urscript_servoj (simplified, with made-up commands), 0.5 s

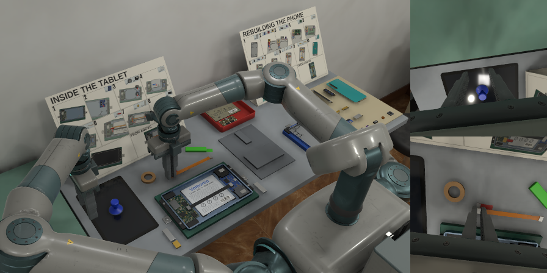R joints 102 4 -100 83 -77 82 -103, 602 85 18, 0 0 -100, 0 -100 0, 9. L joints 124 54 -123 103 -73 82 -48, 581 373 69, 0 0 -100, 100 0 0, 50. Torso joints 500. Camera -208 574 1022, 59 -46 -66, -59 -81 3
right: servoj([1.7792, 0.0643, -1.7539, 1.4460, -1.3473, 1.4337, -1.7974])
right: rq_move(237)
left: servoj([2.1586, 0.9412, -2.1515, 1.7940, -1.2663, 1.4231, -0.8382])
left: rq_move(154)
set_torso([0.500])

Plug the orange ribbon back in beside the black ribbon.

right: servoj([1.8441, 0.0625, -1.7061, 1.6155, -1.3102, 1.4423, -1.6262])
right: rq_move(246)
